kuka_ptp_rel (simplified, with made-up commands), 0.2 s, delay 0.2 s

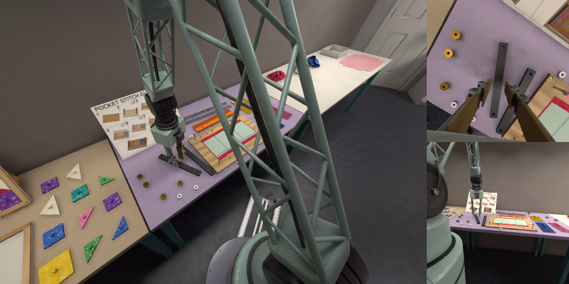R joints -26 33 127 0 20 -24, 557 261 56, -1 0 -100, 77 -64 -1, 44. Torso joints 37. Base. Head -13 48. Camera 58 192 705, 66 -15 -74, -23 -97 0

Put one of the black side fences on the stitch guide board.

PTP_REL {A1 -0.01, A2 0.59, A3 0.08, A4 -0.03, A5 -0.64, A6 0.04}
